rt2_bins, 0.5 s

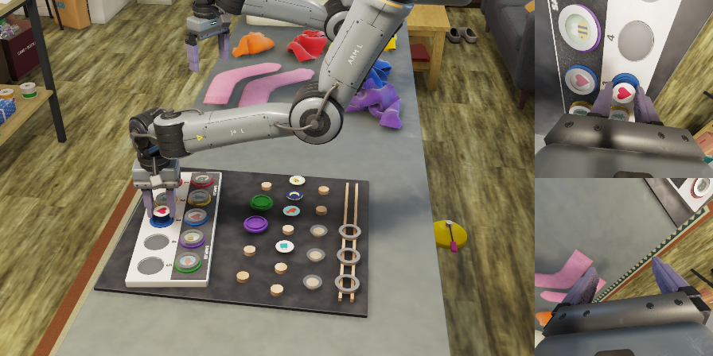R 491 -188 238, 0 0 -100, 57 82 0, 94. L 517 227 55, 0 0 -100, 99 16 0, 38. Base. Camera 120 1257 859, 13 -82 -56, -99 -15 -1

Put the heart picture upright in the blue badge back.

0 128 128 128 128 128 128 0 131 127 121 129 129 124 152 128 128 128
